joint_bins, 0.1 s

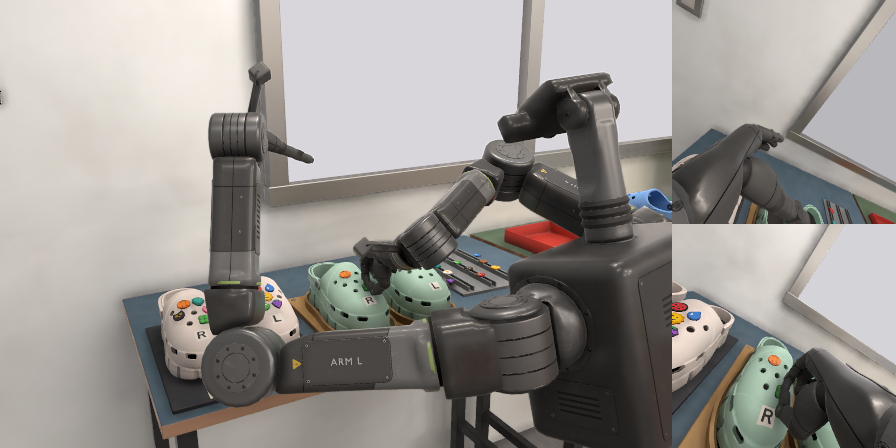R joints 128 -7 -96 104 59 -108 127, 485 105 95, 39 -1 -92, 87 -32 37, 0, tips 17 41 105, 20 50 106, 7 44 67, -9 40 59, -21 40 54. L joints 91 47 -15 98 82 -82 76, 564 232 357, 21 -90 -38, -98 -21 -3, 96, tips 15 12 123, 21 -106 124, 4 -106 125, -13 -107 122, -28 -104 102. Torso joints 120. Base. Camera -279 761 509, 76 -58 -27, -61 -79 -3

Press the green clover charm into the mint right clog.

128 128 128 128 128 128 128 0 128 128 128 128 128 128 128 128 127 128 128 128 128 128 128 128 128 128 128 128 128 128 255 128 128 128 128 128 128 128 128 128 128 128 128 128 128 128 128 128 128 128
